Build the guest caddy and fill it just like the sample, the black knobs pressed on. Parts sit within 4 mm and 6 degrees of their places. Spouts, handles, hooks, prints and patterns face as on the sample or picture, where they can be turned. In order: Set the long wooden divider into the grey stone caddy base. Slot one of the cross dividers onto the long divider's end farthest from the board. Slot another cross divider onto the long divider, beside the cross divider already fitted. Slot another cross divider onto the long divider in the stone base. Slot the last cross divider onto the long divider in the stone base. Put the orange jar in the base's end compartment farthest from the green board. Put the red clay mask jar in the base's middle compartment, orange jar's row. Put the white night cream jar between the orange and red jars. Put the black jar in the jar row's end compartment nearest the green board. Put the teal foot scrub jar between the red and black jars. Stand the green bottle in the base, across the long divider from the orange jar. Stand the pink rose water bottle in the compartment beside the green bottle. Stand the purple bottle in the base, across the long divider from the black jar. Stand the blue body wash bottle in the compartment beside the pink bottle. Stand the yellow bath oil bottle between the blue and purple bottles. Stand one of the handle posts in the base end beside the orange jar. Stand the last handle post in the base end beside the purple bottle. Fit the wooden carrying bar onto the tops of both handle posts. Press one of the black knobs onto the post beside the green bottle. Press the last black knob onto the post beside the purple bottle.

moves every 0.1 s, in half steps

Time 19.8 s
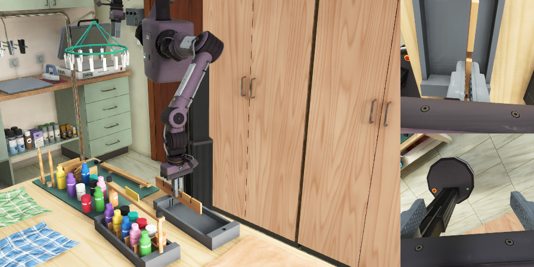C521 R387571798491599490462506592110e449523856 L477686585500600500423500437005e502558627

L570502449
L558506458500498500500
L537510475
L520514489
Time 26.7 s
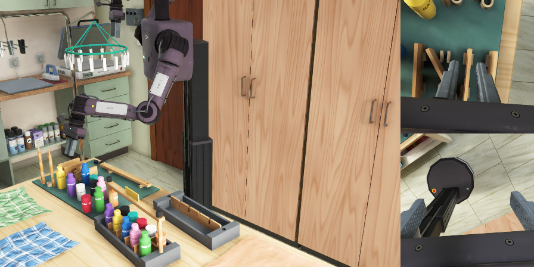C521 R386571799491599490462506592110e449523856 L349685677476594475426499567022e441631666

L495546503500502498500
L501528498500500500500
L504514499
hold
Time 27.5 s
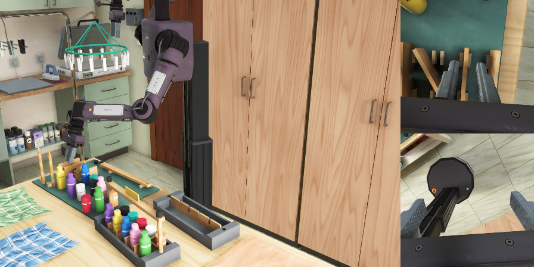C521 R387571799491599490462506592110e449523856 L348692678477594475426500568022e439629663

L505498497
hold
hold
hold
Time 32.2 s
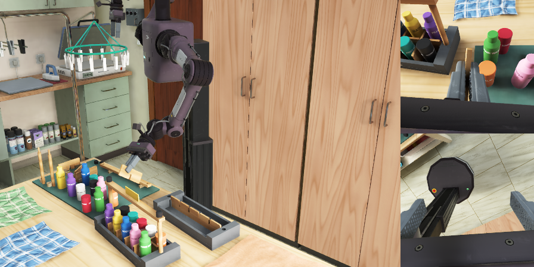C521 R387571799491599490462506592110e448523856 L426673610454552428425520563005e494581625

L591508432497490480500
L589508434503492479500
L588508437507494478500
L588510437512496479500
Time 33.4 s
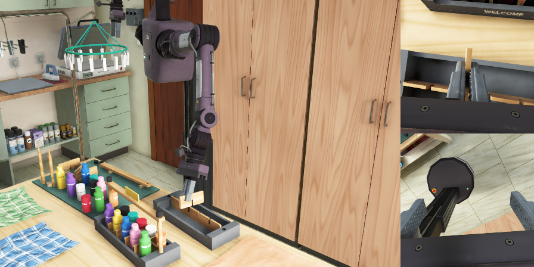C521 R387571798491599490462506592110e449523856 L483681566477588459432516572005e499550628

L575512450531506501500
L566514456528506504500
L549514470519504504500
L529516483511502502500
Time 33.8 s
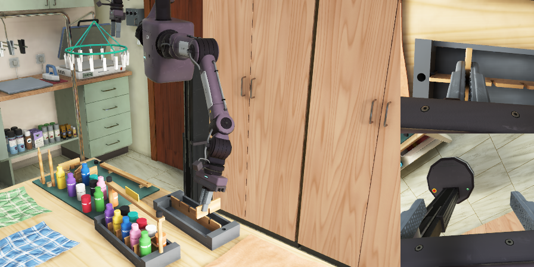C521 R387571798491599490462506592110e449523856 L496685557474594477435501576005e498562625

L513512493
L504504501
L501498504500500500500
hold
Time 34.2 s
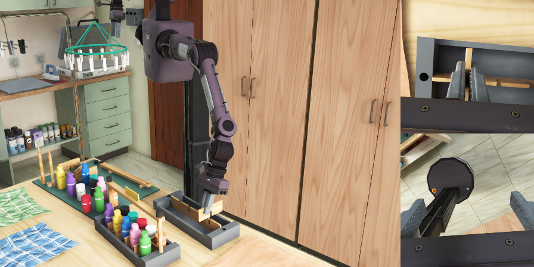C521 R387571799491599490462506592110e449523856 L497686557474594478435500576005e497566625

hold
L496508501500502500500
L495518503500502498500
L497524503
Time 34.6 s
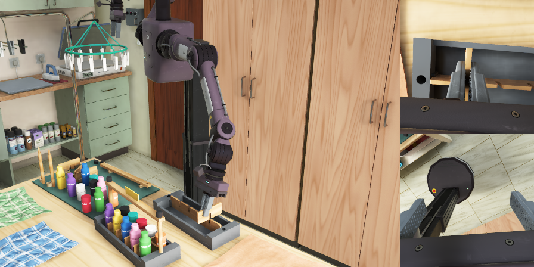C521 R387571798491599490462506592110e449523856 L496689557474594478436500576005e497568625

L499524502
L501526504
L501524504
L500524502
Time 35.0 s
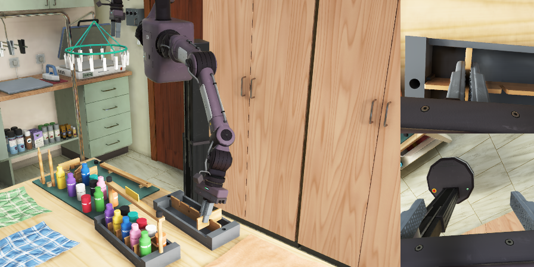C521 R387571798491599490462506592110e449523856 L496695557475594478435500576005e496574625

L500524502
L500522502
L500516502
L501508504
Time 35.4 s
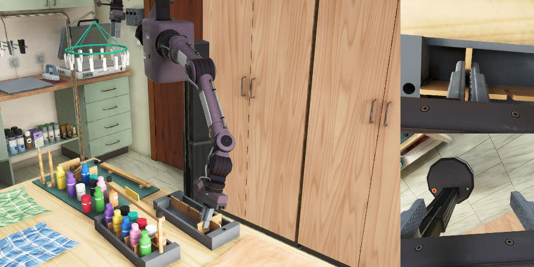C521 R387571798491599490462506592110e449523856 L496699557474594478436500576005e495580625

hold
hold
hold
L499500502502500500515
hold
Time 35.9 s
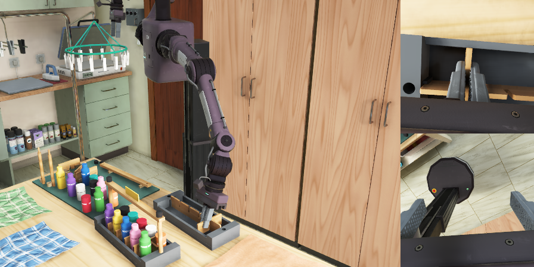C521 R387571799491599490462506592110e449523856 L496699557475594478435500576005e495580625

hold
hold
L501502504
hold
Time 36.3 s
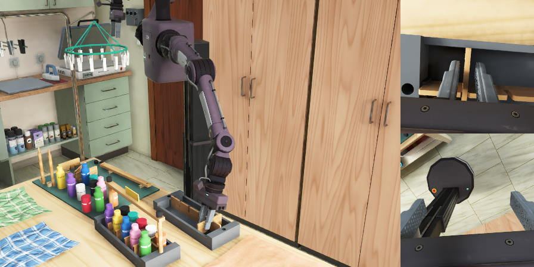C521 R387571798491599490462506592110e449523856 L496700557475594479435500576020e495580625

hold
hold
hold
hold
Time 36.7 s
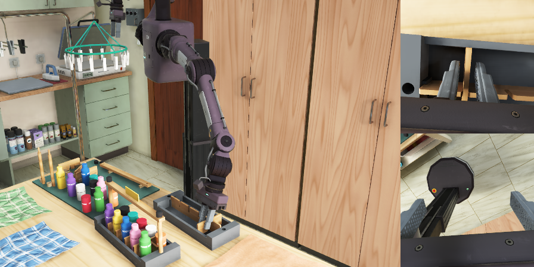C521 R387571799491599490462506592110e449523856 L496700557475594479435500576020e495580625

L499498504
L497498505
hold
L500496502
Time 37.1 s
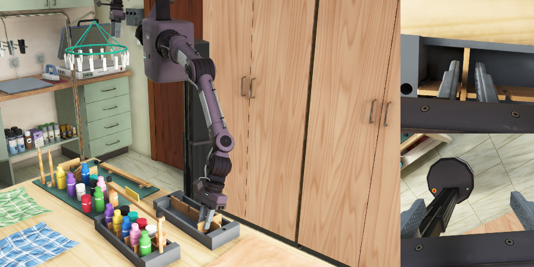C521 R387571798491599490462506592110e449523856 L496700557475594479435500576020e495580625

hold
hold
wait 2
L501486504
L499470504498500500494
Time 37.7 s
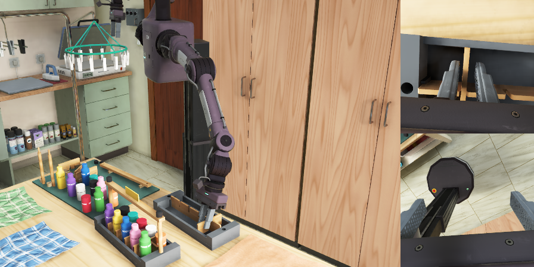C521 R387571798491599490462506592110e449523856 L496699557475594479435500576020e496578625

L495454505
L488448511496498501500
L467450526488492501500
L442460544479488499500
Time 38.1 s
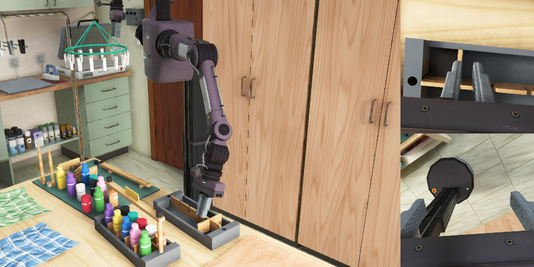C521 R387571798491599490462506592110e449523856 L492689560475593473433504574014e498564625

L425470556475488500500
L418480562474486504500
L418486564475486506500e510482508
L418488564475488508500e507496504
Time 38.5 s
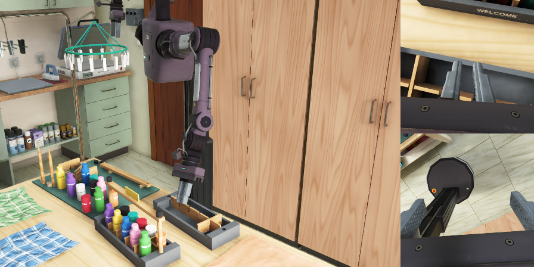C521 R387571799491599490462506592110e449523856 L475684572477585453426516565014e499553627

L418488562476488510500e502506500
L420488564476488514500e501520496
L416486563479490515500
L416488565481492517500
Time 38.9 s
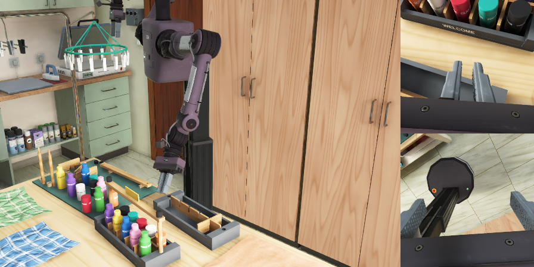C521 R387571798491599490462506592110e448523856 L454681588474572436418519555014e499559626

L415488567484494518500
L417488566488494519500
L417488566492496520500
L415488569495496522500
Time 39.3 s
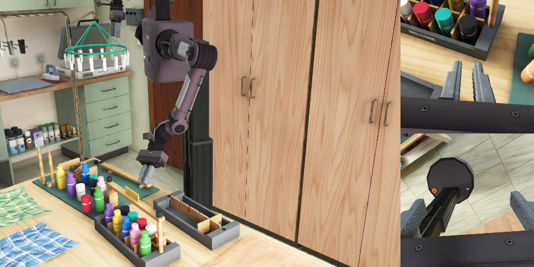C521 R387571799491599490462506592110e448523856 L438679600468564430414512550014e496568624

L415490569499496521500
L417490568505498519500
L415490569508500517500
L415490569510498516500
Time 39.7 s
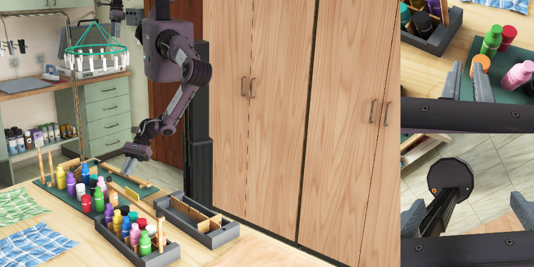C521 R387571799491599490462506592110e448523856 L419677615461561431413499548014e491583624

L418492570513496513500
L418494570517496510500
L418494572518496506500
L418494572519496502500
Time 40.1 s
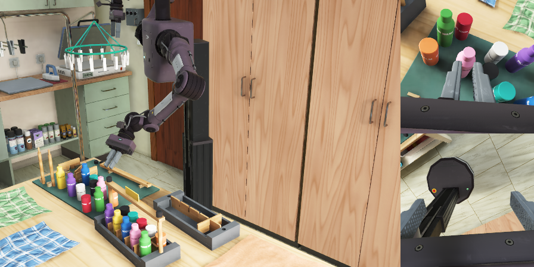C521 R387571799491599490462506592110e449523856 L400676631458565437411486544014e484594626

L422494571520494497500
L426494571519492495500
L427496568519490492500
L427496568518488488500
